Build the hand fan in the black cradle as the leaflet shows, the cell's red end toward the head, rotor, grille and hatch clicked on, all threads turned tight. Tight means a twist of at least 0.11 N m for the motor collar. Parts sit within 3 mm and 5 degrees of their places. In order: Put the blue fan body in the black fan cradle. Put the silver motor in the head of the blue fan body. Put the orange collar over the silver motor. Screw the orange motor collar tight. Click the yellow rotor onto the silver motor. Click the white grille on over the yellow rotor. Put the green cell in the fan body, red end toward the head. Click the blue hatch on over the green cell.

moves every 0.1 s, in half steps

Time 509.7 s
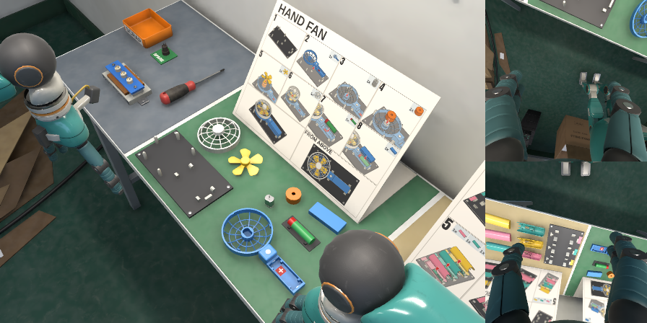C551 R521649292500600500417500556126t500425646i512574647m488574647e569601234 L426649368500600500582500443126t500575645i512426647m488426647e359603336

hold
B503502494
B511505480
B522509462
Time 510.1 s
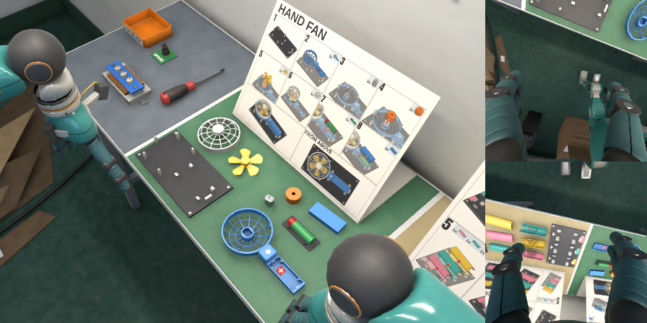C551 R524648291500600500420500560126t500425646i512574647m488574647e569601233 L432648371500600500580500440126t500575645i512426647m488426647e362603340

B531513447
B536515440
B535515440
B531513448
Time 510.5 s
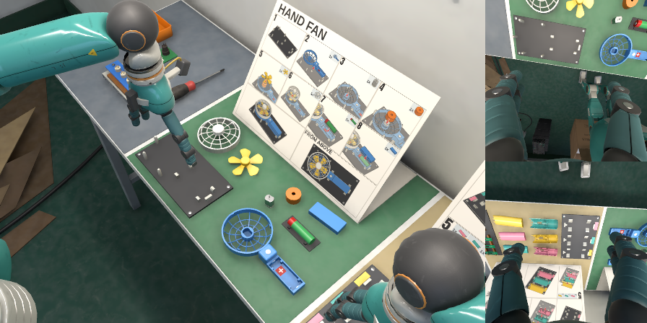C551 R538649292500600500430500571126t500425646i512574647m488574647e573601226 L459649385500600500570500429126t500575645i512426647m488426647e387603366

B522509462
B511504480
hold
hold
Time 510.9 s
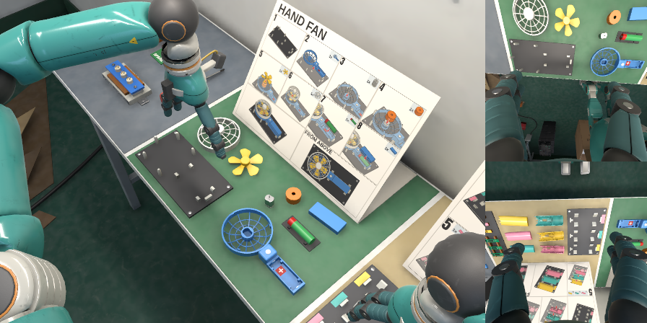C551 R544649290500600500435500576126t500425646i512574647m488574647e574601222 L472649389500600500565500424126t500575645i512426647m488426647e399603376

hold
hold
hold
hold
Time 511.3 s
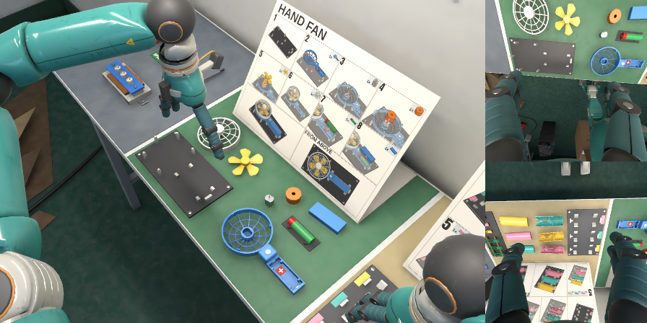C551 R544649290500600500435500576126t500425646i512574647m488574647e574601222 L472649389500600500565500424126t500575645i512426647m488426647e398603375

hold
L512510484500492500500t500494500i500506500m500506500
L526520468500480500500t500488500i500512500m500512500
L540530452500464500500t500488500i500512500m500512500
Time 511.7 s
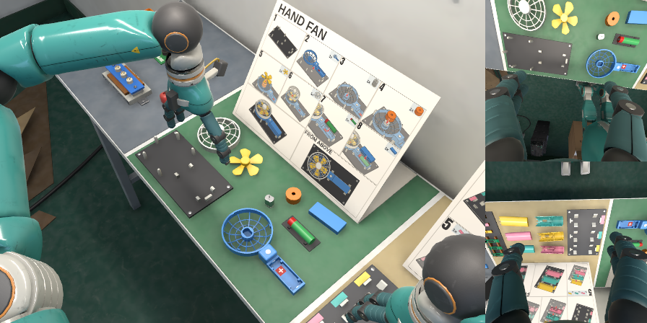C551 R544649290500600500435500576126t500425646i512574647m488574647e574601222 L475652384500600500572500431115t500567646i512435647m488435647e400603376

L550538441500450500500t500490500i500511500m500511500
L554542436500442500500t500493500i500511500m500511500
L552542436500436500500t500495500i500511500m500511500
L550540439500430498500t500495500i500511500m500511500e553498507
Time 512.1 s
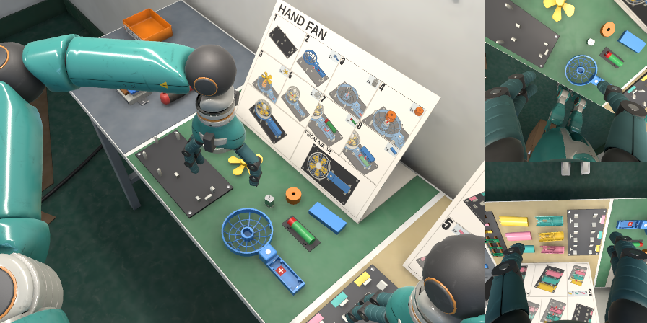C551 R544649290500600500435500576126t500425646i512574647m488574647e574601222 L487661370500600500595500469093t500558646i512448647m488448647e410604378

L548540441500430498500t500494500i500511500m500511500e555496505
L548540441500430498500t500493500i500511500m500511500
L548544441500428500500t500492500i500511500m500511500
L547550443500430500500t500491500i500511500m500511500
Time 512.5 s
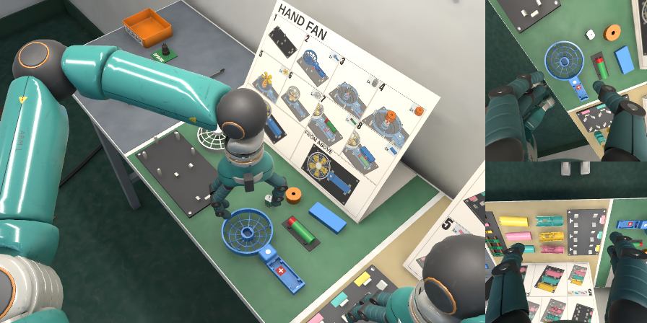C551 R544649290500600500435500576126t500425646i512574647m488574647e574601222 L496669359500600500599500514075t500551646i512459647m488459647e424604379

L547552445500434498500t500491500i500505500m500505500
L547558445500440498500t500491500i500505500m500505500
L543562448500446500500t500491500e572516492
L529558464500464500500t500500499i500502500m500502500e554514493
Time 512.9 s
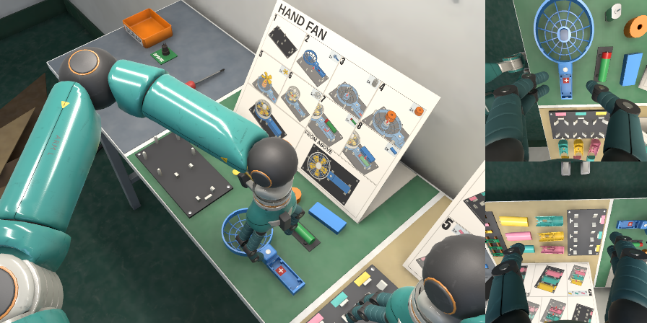C551 R544649290500600500435500576126t500425646i512574647m488574647e574601222 L506681347499600500583500556058t500540646i512466647m488466647e439608379

L516546482500480498500t500491498i500509498m500509498
L505528493t500496500i500501500m500501500
L502514498t500495500
hold
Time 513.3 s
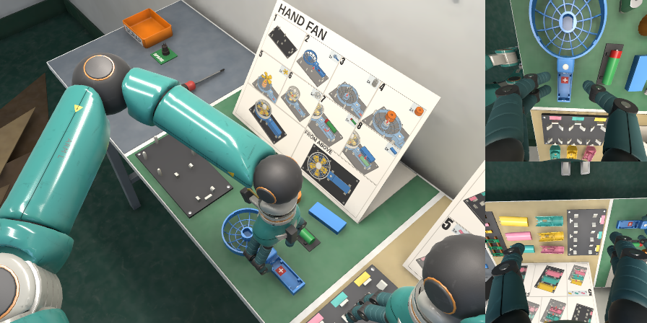C551 R544649290500600500435500576126t500425646i512574647m488574647e574601222 L508688344500600500578500563049t500535645i512468647m488468647e443610378

Li500498500m500498500
hold
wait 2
L500508498
L501520496
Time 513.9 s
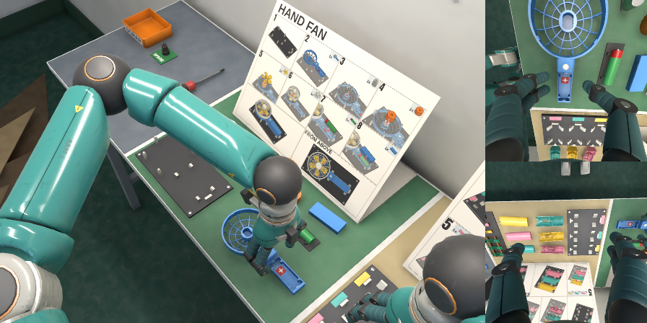C551 R544649290500600500435500576126t500425646i512574647m488574647e574601222 L508689344500600500578500563050t500534645i512467647m488467647e443611378

L503530494
L503534494t500496500i500504500m500504500
L501532496t500495500i500505500m500505500
L500526498t500495500i500505500m500505500
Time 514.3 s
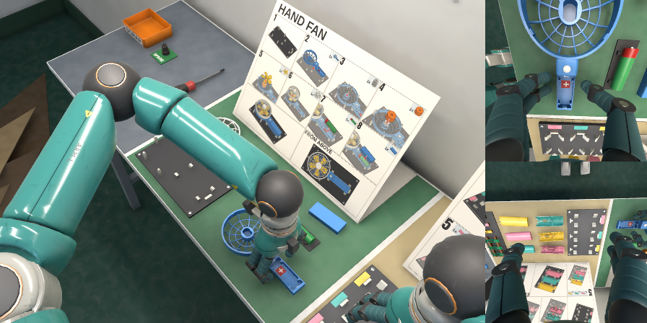C551 R544649290500600500435500576126t500425646i512574647m488574647e574601222 L508696343500600500578500563044t500531645i512470647m488470647e446614378

L500518500t500495500i500505500m500505500
L500512500t500495500i500505500m500505500
Lt500495500i500505500m500505500
L500500500t500495500i500505500m500505500
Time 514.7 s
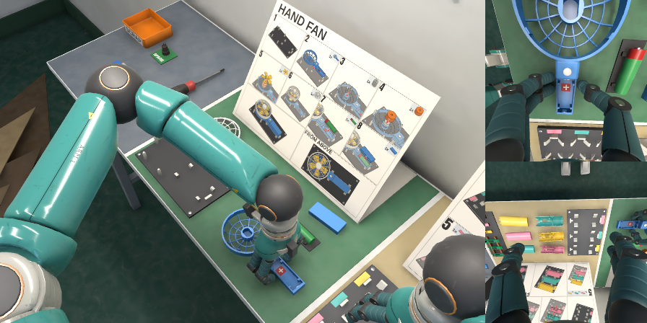C551 R544649290500600500435500576126t500425646i512574647m488574647e574601222 L508698343500600500578500563033t500525645i512476647m488475647e446616379

Lt500495500i500505500m500505500
Lt500495500i500505500m500505500
Lt500501500i500502500m500505500
Lt500491497i500508498m500508498
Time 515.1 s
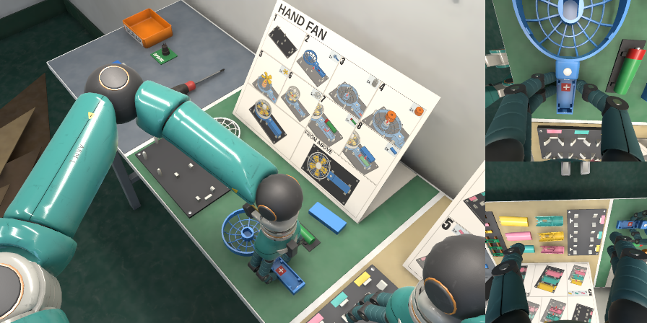C551 R544649290500600500435500576126t500425646i512574647m488574647e574601222 L508698343500600500578500563028t500524646i512478647m488479647e446616379

Lt500480492i500515495m500515495
Lt500471487i500521492m500520492
hold
Lt500473487i500522491m500521491
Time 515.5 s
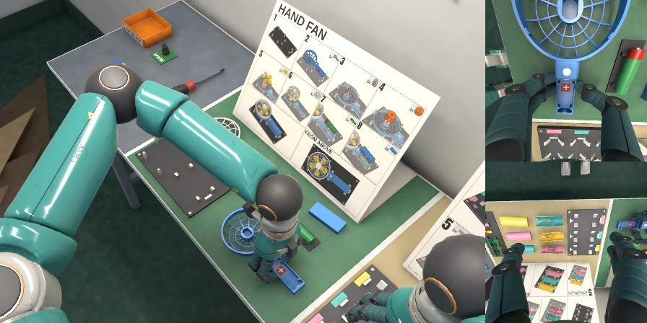C551 R544649290500600500435500576126t500425646i512574647m488574647e574601222 L508698343500600500578500563024t500521645i512480647m488480647e446616379

L498496500m500522491
L495480505
L488464516
L465460541
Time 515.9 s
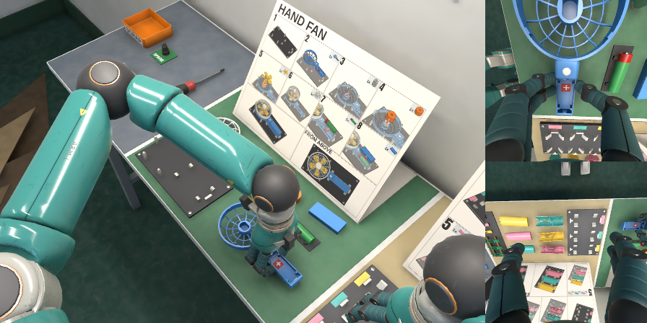C551 R544649290500600500435500576126t500425646i512574647m488574647e574601222 L506693346500600500578500563024t500521645i512480647m488480647e443614379

L440466567
L425476585e392482511
L418486594e391484503
L418490594
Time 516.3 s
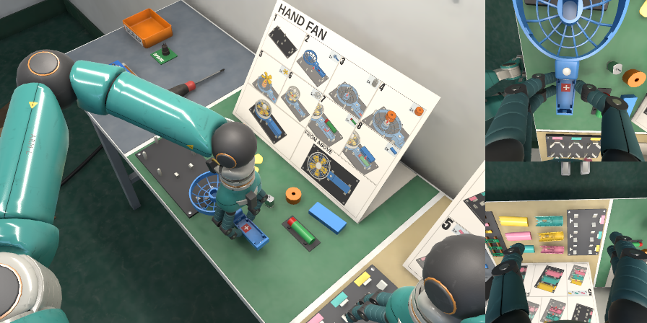C551 R544649290500600500435500576126t500425646i512574647m488574647e574601222 L490689364501600500578499563024t500521645i512480647m488480647e422610381

L420492594500502502500
L420492594
L416496596
L418500594
